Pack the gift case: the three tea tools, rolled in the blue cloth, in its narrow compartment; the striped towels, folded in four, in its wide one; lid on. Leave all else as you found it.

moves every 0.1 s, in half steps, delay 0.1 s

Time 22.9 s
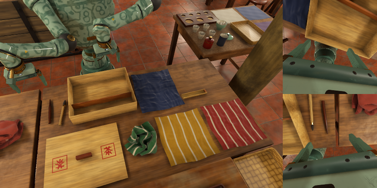C553 R366666377500600501408500461110e403639432 L455666422500600500408500460110e513597461

hold
L520486506
L550466512498500499500
R501498503 L567454518496500498500
L571454518496500498500
L570454518496500498500
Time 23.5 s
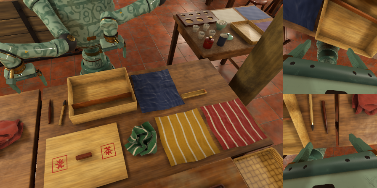C553 R366666377500600501408500461110e403639432 L466659425501600498408500460110e520592467

L570452518496500498500
L570450518
L571452518498500499500
L571454518497500496500
L571452518497500496500
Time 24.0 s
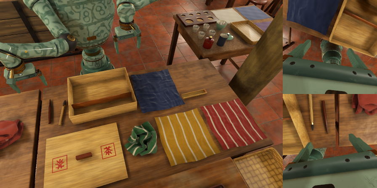C553 R366666377500600501408500461110e403639432 L485646429502600495408499460110e533585482

L570452518496500498500
L571452516
L571452516499500497500
L570452518497500496500
L570452518496500498500
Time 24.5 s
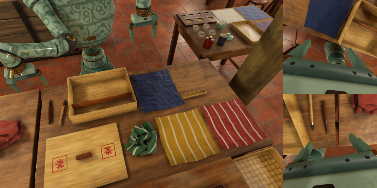C553 R366666377500600501408500461110e403639432 L505632434503600492408500460110e540580498

L571452518496500498500
L570454518497500496500
L570454518497500496500
L570452518
L570452518496500498500
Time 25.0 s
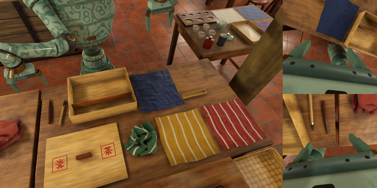C553 R366666377500600501408500461110e403639432 L523621439505599489408500461110e544578512

L552464513
L521484506
hold
L498500499
hold
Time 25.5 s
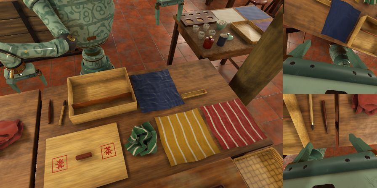C553 R366666377500600501408500461110e403639432 L533613441505599487408500461110e544578517

R497498501
R491498500500496504500
R481496502501490512500
R470492502501486516500
R458488503502480523500
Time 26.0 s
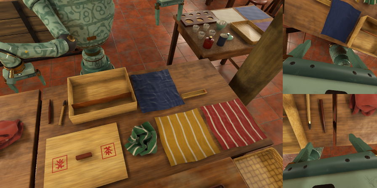C553 R363666377494600501410495456110e403640432 L533614441505599487408500461110e544578517

R447484502504472531500
R438478502508468538500
R430468500511462544500
R427456498517458551500e466530505
R425444498521454560500e460536509
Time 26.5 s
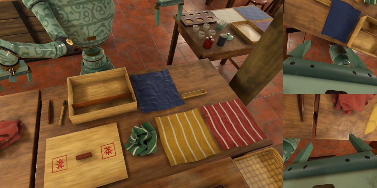C553 R349660378465594501430474434110e398644432 L533614441505599487408500461110e544578517

R428430495526450567500e458538512
R437414491532448573500e455538513
R451400486542446580500e449538517
R472390481549448588500e444540521
R501382476556450598500e440540525
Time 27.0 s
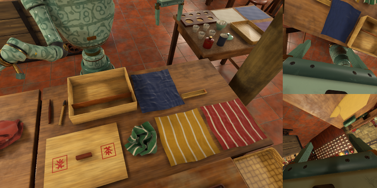C553 R331636374412547490498477403110e386654435 L534614441505599487408500461110e544578517

R540380471561456605500e435540530
R579386468564460616500e427538532
R619402473562468626500e417536536
R649424482544474637500e397530535
R656456490519474635500e375518528
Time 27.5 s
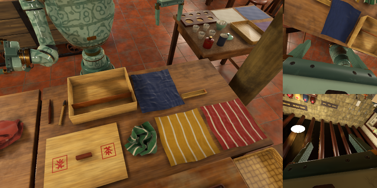C553 R347608367413469461523545413110e368664443 L534614441505599487408500461110e544578517

R646496496498466623500e363500518
R634530497491454610500e362482506
R627552493496440599500e369464494
R613552486508430581500e387450480
R588536477525428557500e410444470
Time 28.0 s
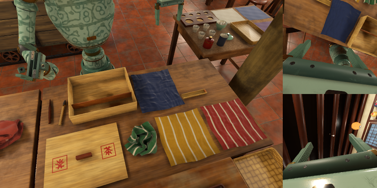C553 R387609365505416445493554416110e334663447 L533614441505599487408500461110e544578517

R568528472538434544500e426442465
R554532469547442540500e435440465
R541542467554456539500e446438466
R535556466556470540500e459442466
R534568468553482545500
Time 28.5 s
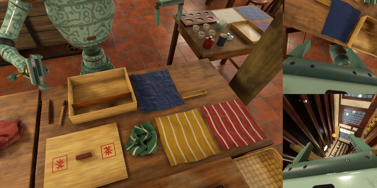C553 R407621357572460443505584446110e315647438 L533613441505599487408500461110e544578517

R533576474547490549500
R531582482541492552500
R524584492535490554500e505462460
R512580504531490554500e507466463
R500576513528488555500e508466466
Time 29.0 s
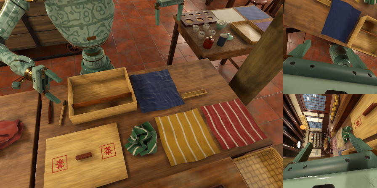C553 R415642352583514445470593479110e313636427 L533614441505599487408500461110e544578517

R486570518526486554500e507464468
R475562523525486553500
R462552526523486552500
R454542528521486551500
R448534527520484548500
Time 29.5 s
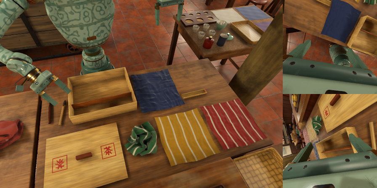C553 R410661358567565465429570492110e315627419 L533614441505599487408500461110e544578517

R444526525518484545500
R441518524517486542500
R439510523515486541500
R441502519512486538500
R444498517510486532500e501470489
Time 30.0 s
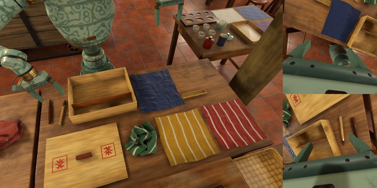C553 R393667365534593486406533487110e315619415 L533614441505599487408500461110e544578517

R447496516510488530500
R449492512509488527500
R455490509508490524500
R463490506508492520500
R468490506505492516500
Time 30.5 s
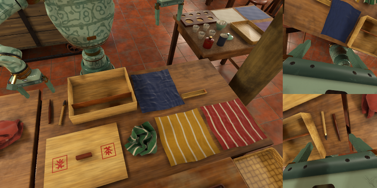C553 R380666368512599496403511479110e315613413 L533614441505599487408500461110e544578517

R473490504504494513500
R480492503503496511500
R487494503503496508500
hold
hold
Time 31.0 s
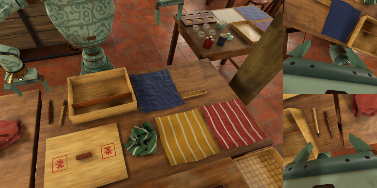C553 R374664369500600500404500473110e315610412 L533614441505599487408500461110e544578517

R499504502500500500483
R498526499
R500552496500500500466
R501564494
R500564496498500499483
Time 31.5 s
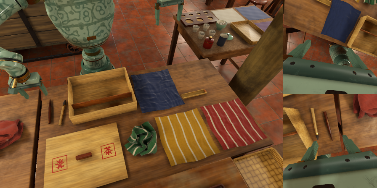C553 R374670368500600500404500473075e316613412 L533614441505599487408500461110e544578517

R502562496
R502562496500500500482
R500562496
R500558496
R499534497
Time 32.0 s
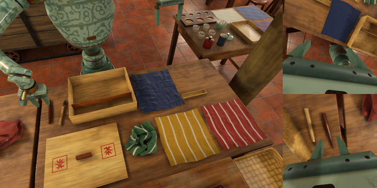C553 R374689367500600501404500473040e320621413 L534614441505599487408500461110e544578517

R500510500
R500498500498500499500
hold
R500502500500500500497
R503520499500498500497
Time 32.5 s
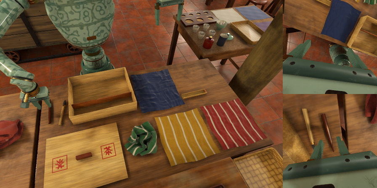C553 R374692367500600500404500473040e321623414 L533614441505599487408500461110e544578517

R504540497
R505550496498496499500
R505546496497496501500
R503526499
hold
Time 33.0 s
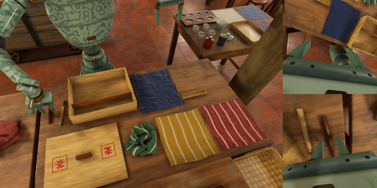C553 R375703366500600500404500471037e325628414 L533614441505599487408500461110e544578517

hold
R500500500
R500500500
hold
R500502500
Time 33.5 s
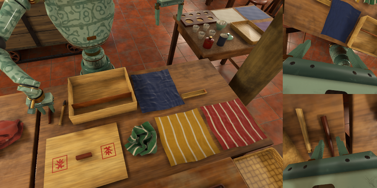C553 R375704366500600499404500471037e325628414 L533614441505599487408500461110e544578517

R500506500
R501506503
R499506502
R500506500
R500506500
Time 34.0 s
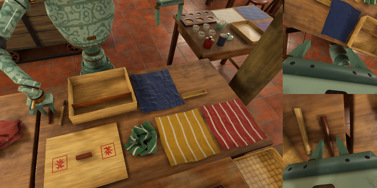C553 R375705366500600499404500471037e325629414 L533614441505599487408500461110e544578517

R499506502
R499506502
R500506500
R500500500
hold
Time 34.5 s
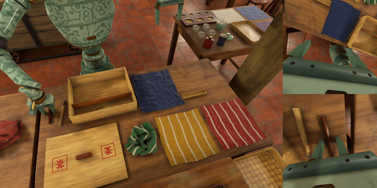C553 R375706366500600499404500471036e326630414 L533613442505599487408500461110e544578517

hold
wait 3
R500498500
R500496500500500500500
hold
hold
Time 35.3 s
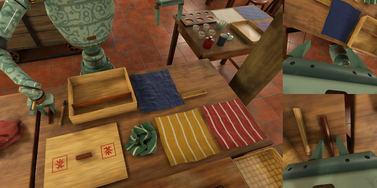C553 R375706366500600499404500471037e326629414 L533614441505599487408500461110e544578517

hold
R499498502500500500494
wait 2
R500500500
R500500500500500500494
hold
R500498500500500500494
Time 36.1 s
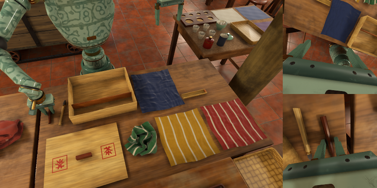C553 R375706366500600499404500471026e326629414 L533614441505599487408500461110e544578517

hold
R499500502500500500494
R499500502
R500500500500500500495
R500498500
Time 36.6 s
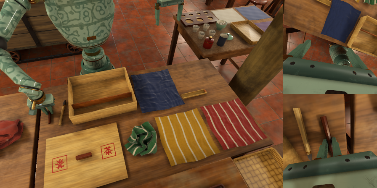C553 R375706366500600500404500471015e326629414 L533614441505599487408500461110e544578517

R500498500500500500495
hold
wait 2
R499468502 L493506496502512501500
R499436502 L486514493502524501500
R500426500 L483516494503528499500
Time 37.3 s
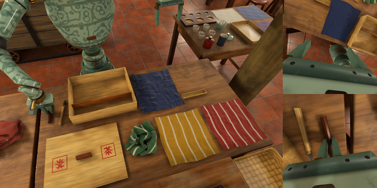C553 R375703366500600499404500471014e325628414 L533614441505599488407500464110e544578516

R499426502 L485516495504528500500
R500426500 L484516492504528502500
R502426501 L484516492502528501500
R499428502 L486516493503526499500
R501432503501498498500 L485516495504526500500
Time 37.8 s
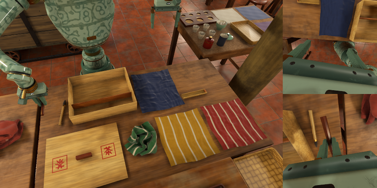C553 R375685366500600499404500471014e320619412 L529618439501599490401500488110e544580513

R506450510501488498500 L487512495502524501500
R511468517502476501500 L491510495500522500500
R513474522499470502500 L493510496501522498500
R515476523500468500500 L492508498503520499500
R513476522502468501500 L492508498503520499500
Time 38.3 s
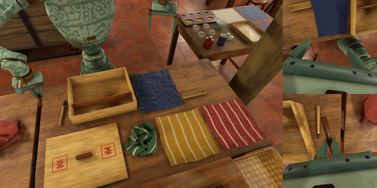C553 R377670369500600499410500456014e318614412 L526623437499600492401501514110e544582509

R513474522500468500500 L492508498501520498500
R513476522500470500500 L492508498500520500500
R513476522502470501500 L492508498500520500500
R514476521502470501500 L493510496501520498500
R514476521500470500500 L493510496501522498500
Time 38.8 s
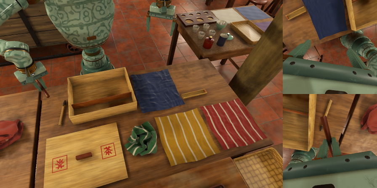C553 R381663375500600499428500431014e318612411 L523625436499600494406501533110e544584508

R513476522500470500500 L493508496503520499500
R512474524500468500500 L492508498503520499500
R513476522500468500500 L492508498501520498500
R513476522502470501500 L494508499500520500500
R515476523502470501500 L494510499500522500500
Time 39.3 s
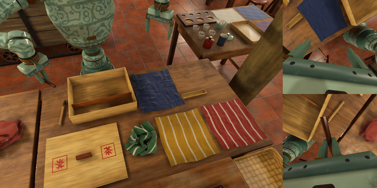C553 R385656381500600499451499413014e319610410 L521628435499600496414501551110e543586505

R514476521500470500500 L493510496501522498500
R513476522500470500500 L493508496501520498500
R513474522501470498500 L492508498501520498500
R513476522500470500500 L492508498503520499500
R513476522500468500500 L493508496503520499500
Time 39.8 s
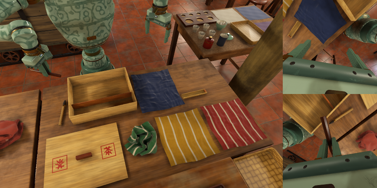C553 R388650386500600500476500403014e320607409 L520630434499600497425501566110e543588503

R515474523502468501500 L493510496500520500500
R513476522502470501500 L492510498500520500500
R513476522500470500500 L492508498501520498500
R513476522500470500500 L492508498501522498500
R513476522500470500500 L493508496501522498500
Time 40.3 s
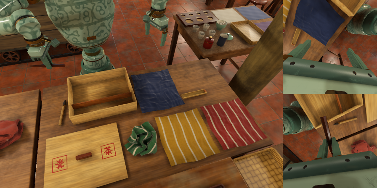C553 R392643393500600500509500400014e323604407 L518633433499600498441501581110e542590501

R513476522500468500500 L493508496501520498500
R513474522500468500500 L492510498503520499500
R513476522500472500500e515496492 L494508499503520499500
R509486513500484500500 L496504498500512500500
hold
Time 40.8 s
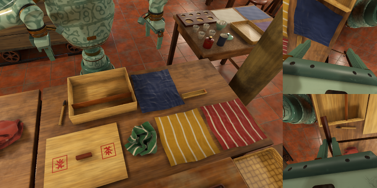C553 R396636399500600500538500407014e327602405 L516636432500600500459500591110e542592498

hold
R499500502500500500500
hold
hold
B501502500
B504508498
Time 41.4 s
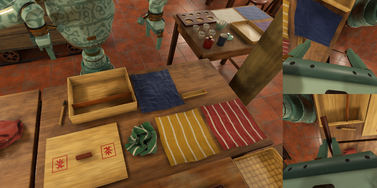C553 R397636400500600500540500408014e327602405 L516636432500600500460500592110e542592498

B507517496
R504498500 B511526494
B515533492
B519540490
B521547488
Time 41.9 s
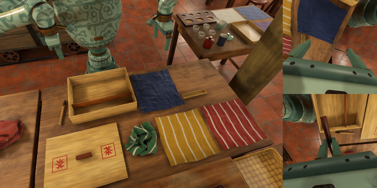C553 R406636400500600500538500407014e337602406 L526636430500600500462500592110e553592496

B523551487
B525553487
B526556487
B526557486
B526557486
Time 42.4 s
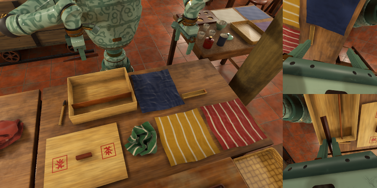C553 R435636399500600500533500406014e363602408 L556636422500600500467500594110e584592487

B525555487
B523550488
B521545489
B518540490
B514533492
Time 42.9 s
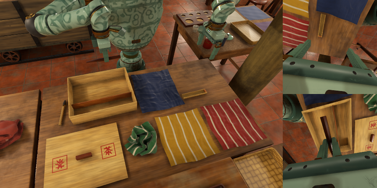C553 R459636397500600500529500404014e390602409 L581636415500600500471500596110e614592477

B511525494
B508516496
B504508498
hold
hold
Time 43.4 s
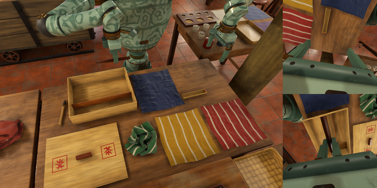C553 R470636395500600500527500404014e402602410 L592636411500600500473500596110e627592473

hold
hold
hold
R500506500e496492500 L500506500
R500518500e492490498 L499518502e503514499
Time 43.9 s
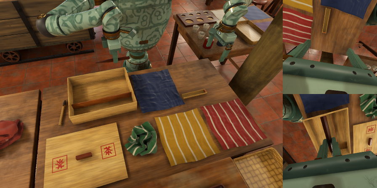C553 R469636395500600500527500404014e401602410 L592636411500600500473500596110e627592473

R500534500e490500497 L500534500e504526497
R500546500e490510497 L501546498e506536496
R500548500e494518495 L500550500502500501500e506540496
R500540500e495524493 L500542500e506538496
R500538500e496526494 L500538500e506538496
